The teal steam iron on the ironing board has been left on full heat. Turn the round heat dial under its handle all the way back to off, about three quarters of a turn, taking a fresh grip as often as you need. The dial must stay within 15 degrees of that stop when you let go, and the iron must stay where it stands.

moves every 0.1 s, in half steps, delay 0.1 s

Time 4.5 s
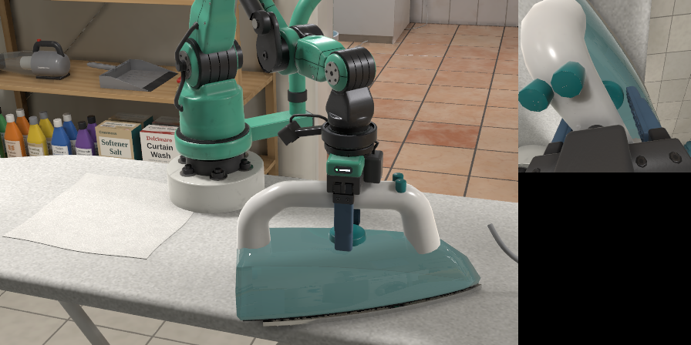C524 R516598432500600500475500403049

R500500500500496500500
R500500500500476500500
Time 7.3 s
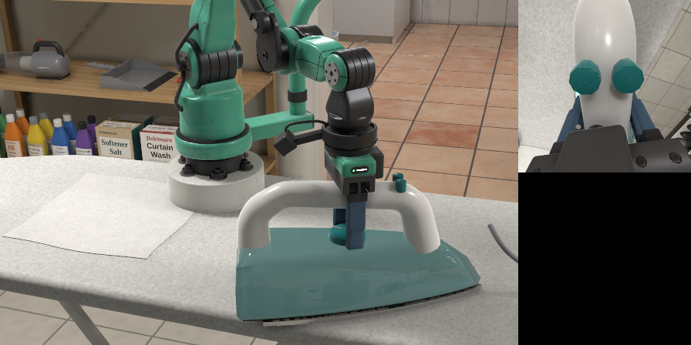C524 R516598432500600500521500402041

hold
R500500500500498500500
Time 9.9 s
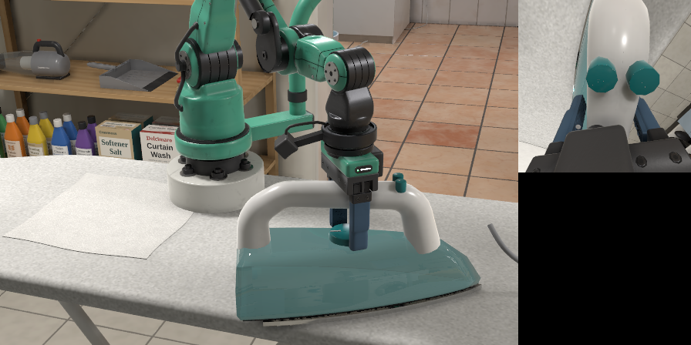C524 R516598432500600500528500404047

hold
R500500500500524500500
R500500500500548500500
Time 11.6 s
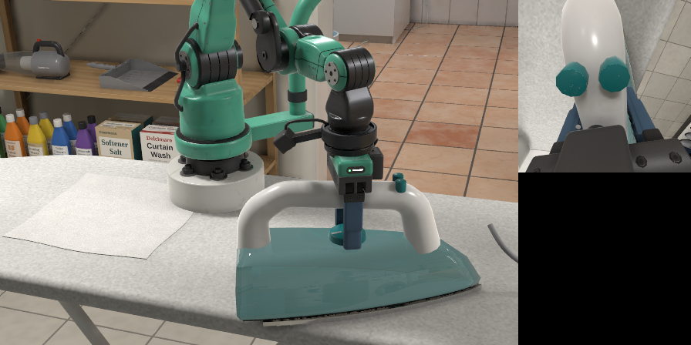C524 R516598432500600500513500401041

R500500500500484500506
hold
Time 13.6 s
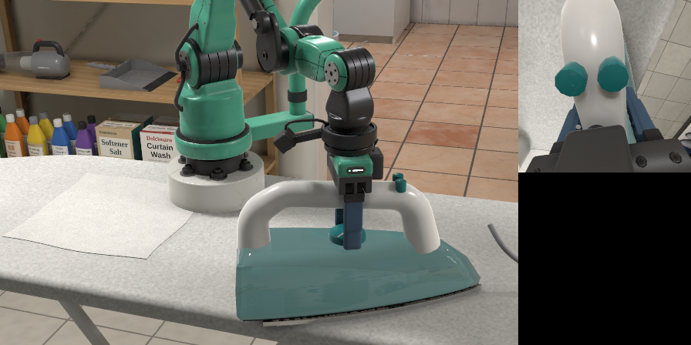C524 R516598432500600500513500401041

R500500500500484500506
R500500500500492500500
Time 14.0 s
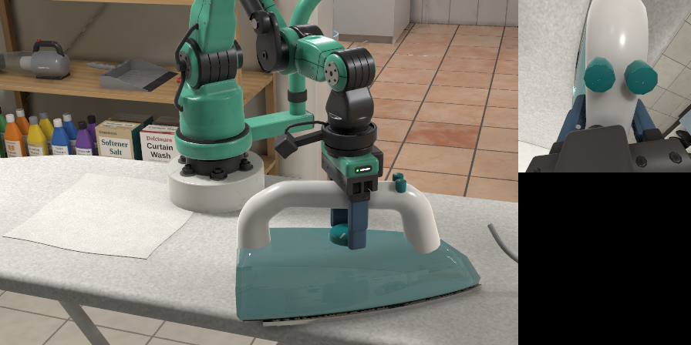C524 R516598432500600500528500404050

R500500500500524500500
R500500500500544500500
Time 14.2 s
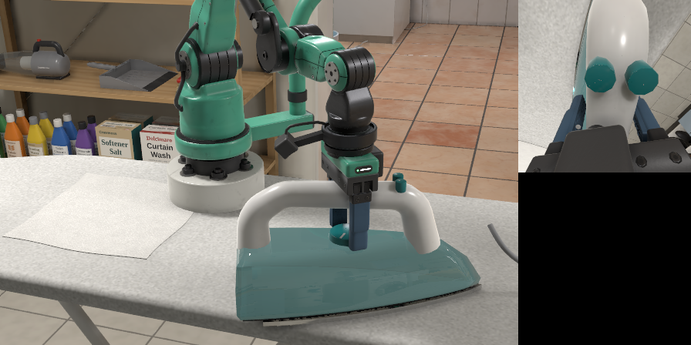C524 R516598432500600500527500404047

R500500500500554500500
R500500500500556500500
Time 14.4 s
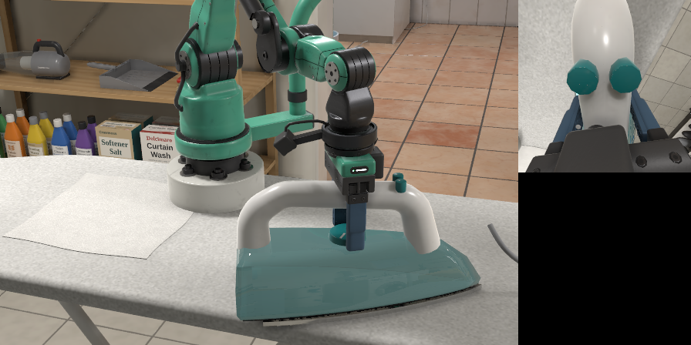C524 R516598432500600500511500401047

R500500500500544500500
R500500500500530500489
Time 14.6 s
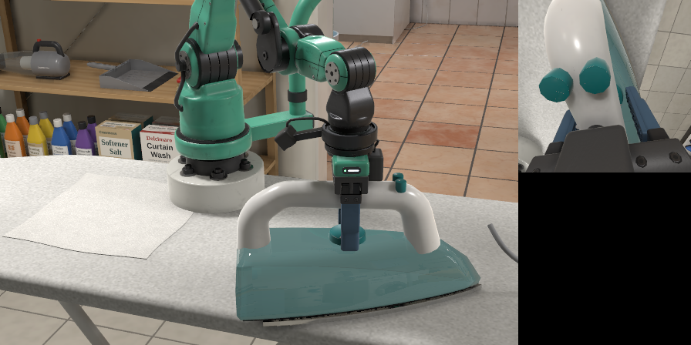C524 R516598432500600500491500400047

R500500500500516500500
R500500500500506500500
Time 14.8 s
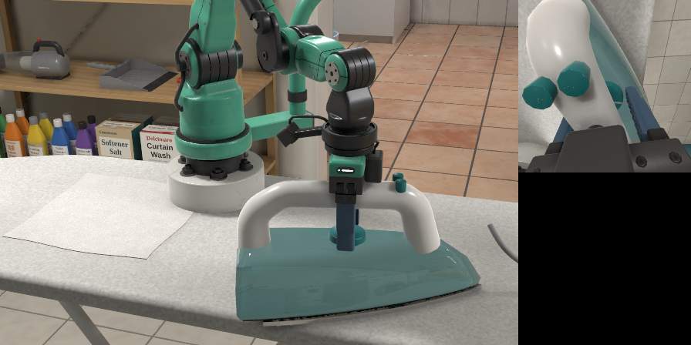C524 R516598432500600500479500402047

R500500500500502500500
R500500500500498500500
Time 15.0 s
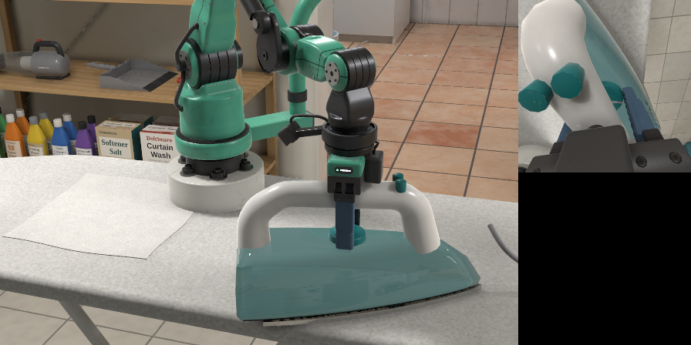C524 R516598432500600500476500403041

R500500500500478500493
R500500500500454500500
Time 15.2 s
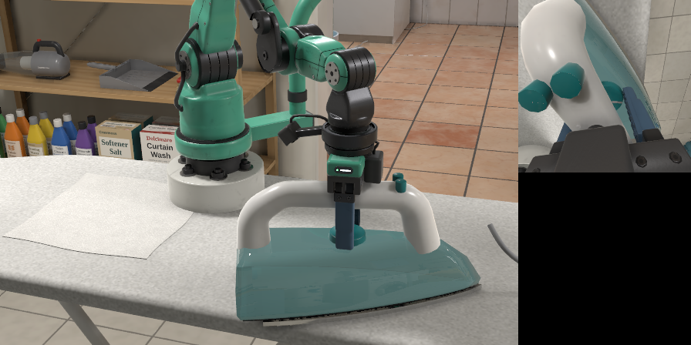C524 R516598432500600500476500403041

R500500500500444500500
R500500500500444500500
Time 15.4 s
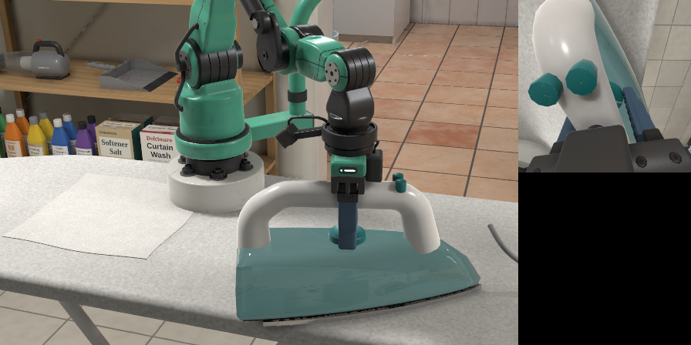C524 R516598432500600500492500400041

R500500500500456500500
R500500500500468500500
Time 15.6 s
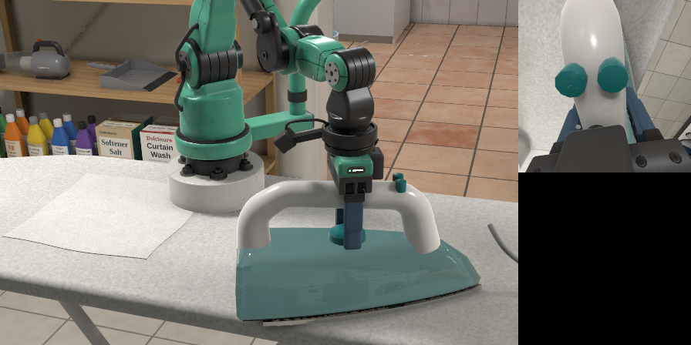C524 R516598432500600500513500401041

R500500500500484500500
R500500500500494500510
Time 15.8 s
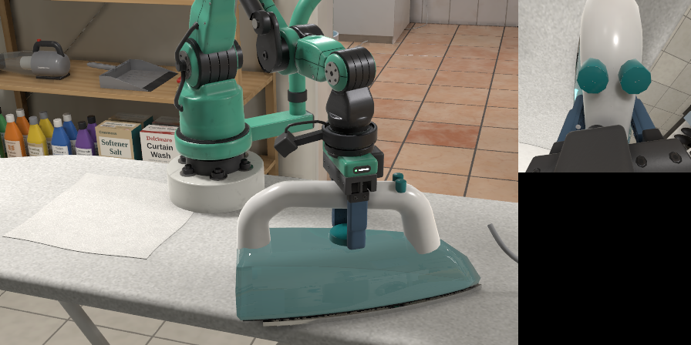C524 R516598432500600500525500403041

R500500500500498500506
hold
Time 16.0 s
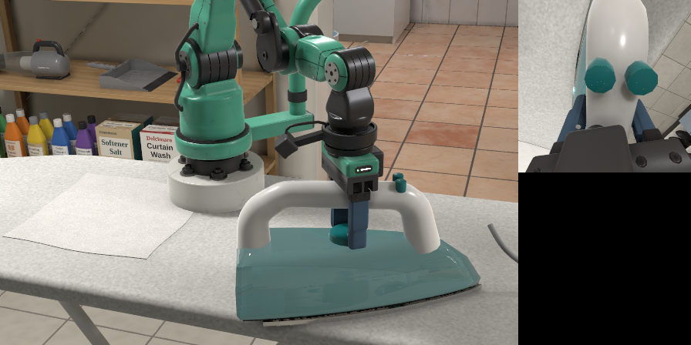C524 R516598432500600500528500404041

hold
hold
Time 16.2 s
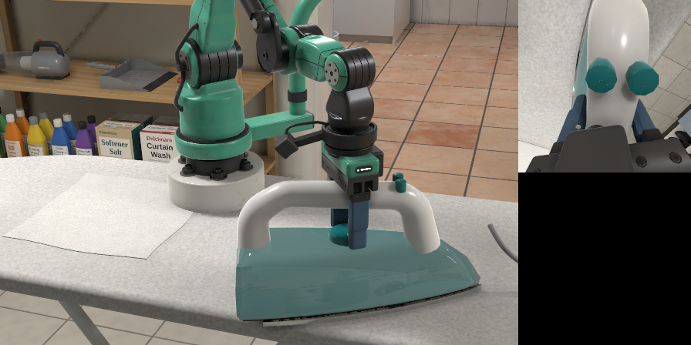C524 R516598432500600500528500404044

hold
hold
R500500500500524500500
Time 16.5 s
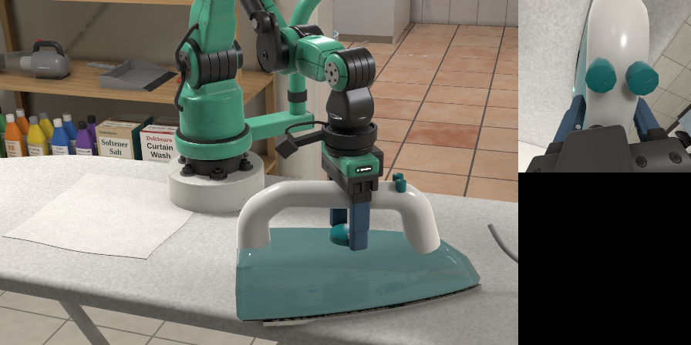C524 R516598432500600500528500404047

R500500500500548500500
R500500500500556500500
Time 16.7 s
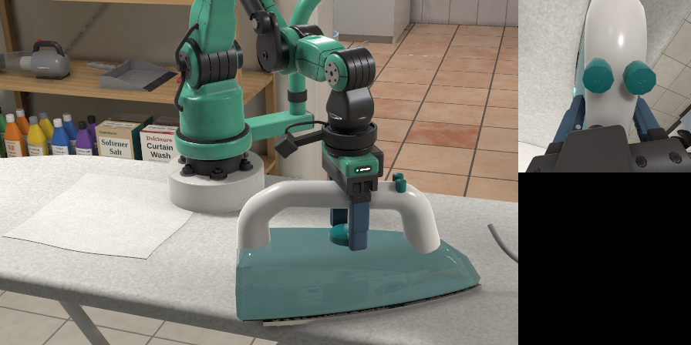C524 R516598432500600500522500402047

R500500500500554500500
R500500500500544500500
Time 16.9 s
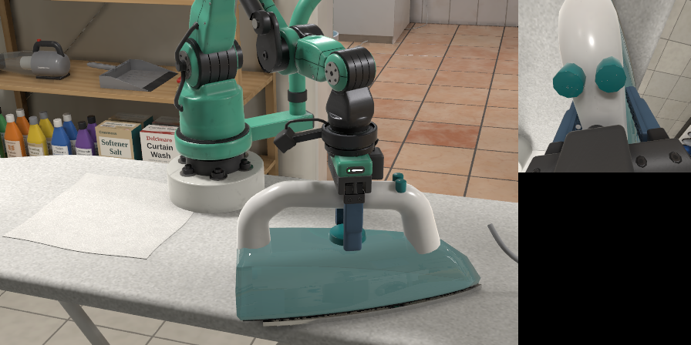C524 R516598432500600500501500400047

R500500500500530500489
R500500500500518500500
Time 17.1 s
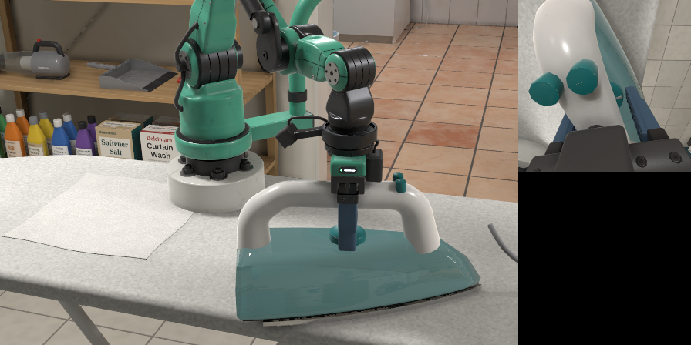C524 R516598432500600500484500401047

hold
R500500500500502500500
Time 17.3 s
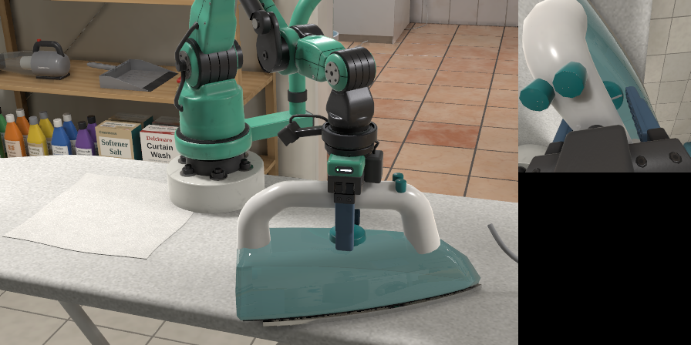C524 R516598432500600500476500403047

R500500500500498500500
R500500500500476500500
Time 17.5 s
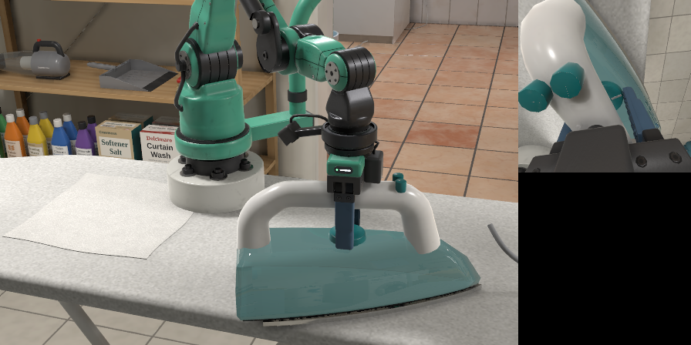C524 R516598432500600500475500403041

R500500500500454500493
R500500500500444500500
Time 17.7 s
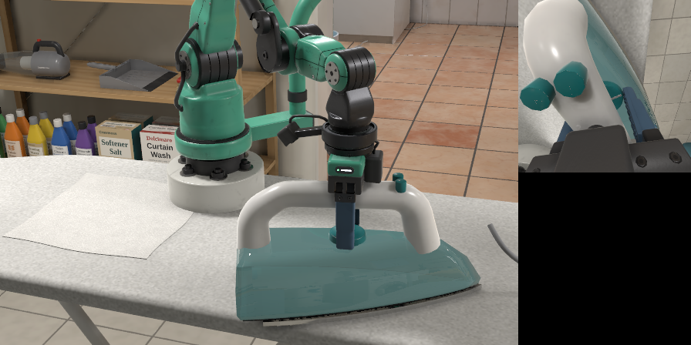C524 R516598432500600500482500402041

R500500500500444500500
R500500500500456500500
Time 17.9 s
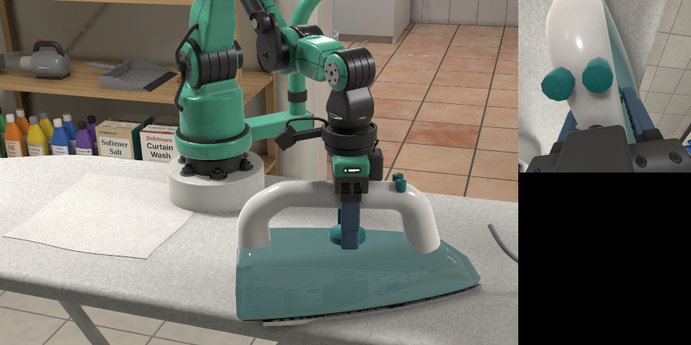C524 R516598432500600500503500400041

R500500500500470500510
R500500500500484500506
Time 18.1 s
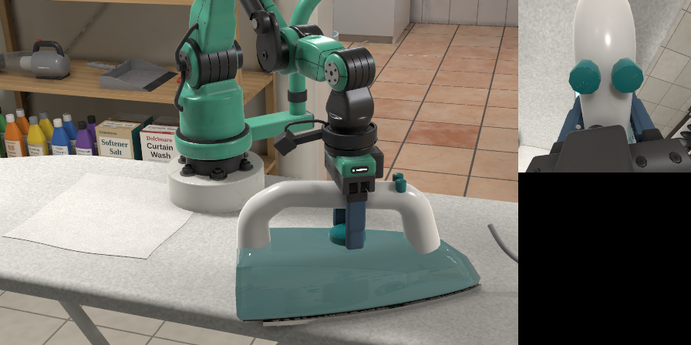C524 R516598432500600500520500402041

R500500500500494500500
R500500500500498500500
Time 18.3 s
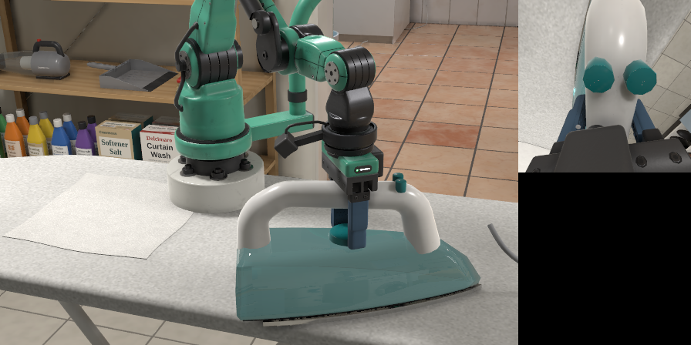C524 R516598432500600500527500404041

R500500500500502500500
R500500500500524500500
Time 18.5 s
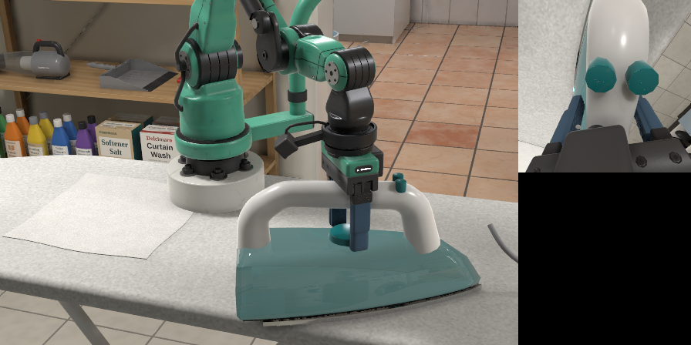C524 R516598432500600500528500404051

R500500500500546500500
R500500500500556500500
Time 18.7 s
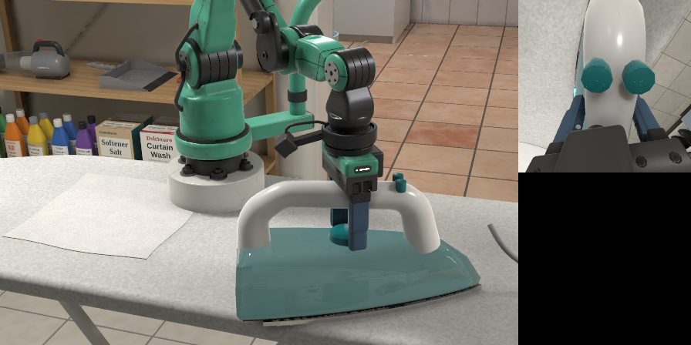C524 R516598432500600500521500402047

R500500500500556500500
R500500500500542500500
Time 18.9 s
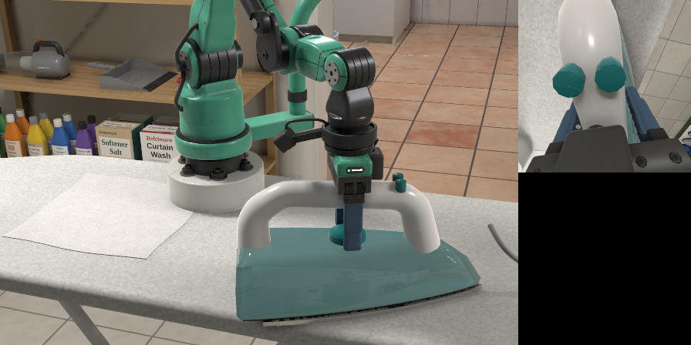C524 R516598432500600500500500400047

R500500500500528500489
R500500500500516500500
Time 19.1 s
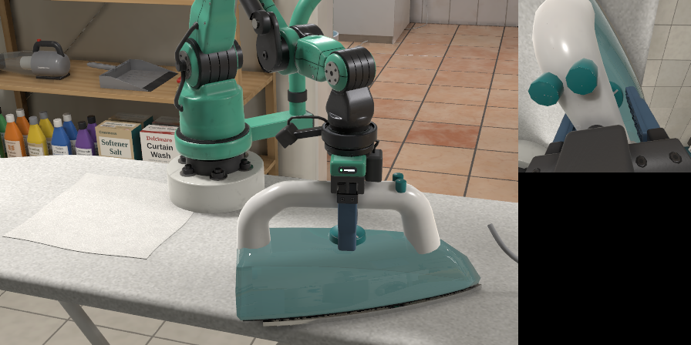C524 R516598432500600500483500401047

R500500500500506500500
R500500500500502500500
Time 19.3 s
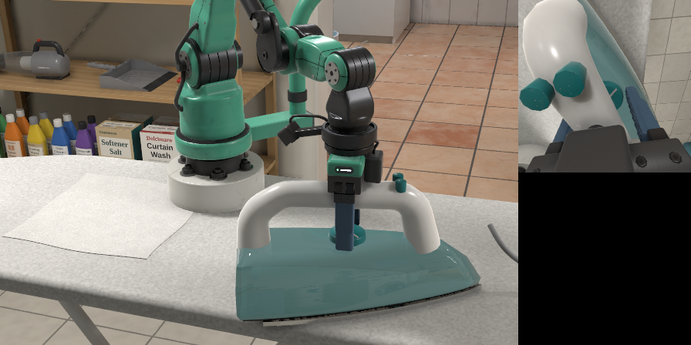C524 R516598432500600500477500403047

R500500500500498500500
R500500500500478500500
